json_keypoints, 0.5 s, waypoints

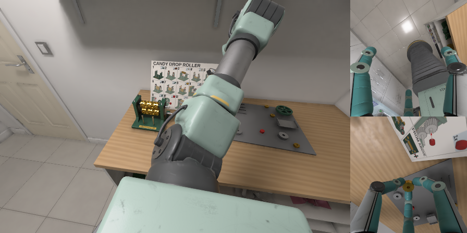R -98 -766 152, -1 -1 -100, -84 -54 1, 21, tips 0 -18 146, 16 9 146, -17 9 146. L 453 11 432, 0 0 -100, 0 -100 0, 142, tips 0 82 147, 71 -41 147, -71 -41 147. Base. Head -80 42. Camera 38 -86 580, 13 -73 -67, -98 -18 0
{"right": {"points": [-97.4, -765.4, 271.9, -80.6, -755.1, 151.8, -115.5, -777.3, 152.1], "thumb": [0.0, -18.1, 146.2], "index": [16.3, 9.2, 146.2], "middle": [-16.8, 9.3, 145.8]}, "left": {"points": [453.7, 10.6, 552.1, 453.4, -70.2, 431.9, 453.4, 91.9, 432.2], "thumb": [0.0, 82.0, 146.6], "index": [71.1, -41.0, 146.5], "middle": [-71.1, -41.0, 146.5]}, "base": [0.0, 0.0, 0.000], "head": [-1.394, 0.734]}

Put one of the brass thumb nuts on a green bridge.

{"right": {"points": [-98.1, -765.4, 271.9, -87.7, -759.2, 151.8, -109.4, -773.1, 152.0], "thumb": [0.0, -14.0, 144.7], "index": [14.3, 8.1, 145.0], "middle": [-12.0, 4.7, 143.1]}, "left": {"points": [453.0, 10.5, 552.5, 452.8, -70.4, 432.4, 452.7, 91.7, 432.6]}, "base": [102.4, 4.0, 0.000], "head": [-1.392, 0.734]}
